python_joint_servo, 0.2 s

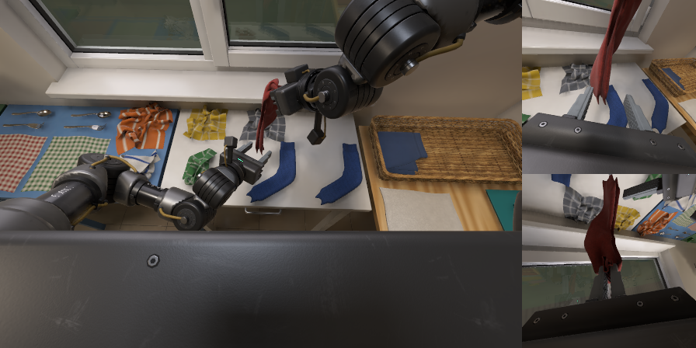R joints 105 19 -99 137 -71 -43 172, 492 -40 1178, 64 42 -65, -55 84 0, 7. L joints 45 22 -112 125 72 -59 -164, 450 6 999, 76 -47 -44, -51 -86 3, 55. Torso joints 864. Base. Head 0 64. Camera 111 -2 1538, 44 0 -90, 0 -100 0
right.servo_j([1.829, 0.333, -1.734, 2.385, -1.231, -0.749, 3.000])
right.gripper.move(0.007)
left.servo_j([0.790, 0.377, -1.952, 2.174, 1.259, -1.029, -2.862])
left.gripper.move(0.055)
torso.move(0.864)
base.move(0.000, 0.000, 0.000)
head.move(0.001, 1.121)

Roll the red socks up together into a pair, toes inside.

right.servo_j([1.833, 0.332, -1.736, 2.388, -1.234, -0.749, 3.009])
right.gripper.move(0.005)
left.servo_j([0.871, 0.392, -1.976, 2.090, 1.056, -1.032, -2.593])
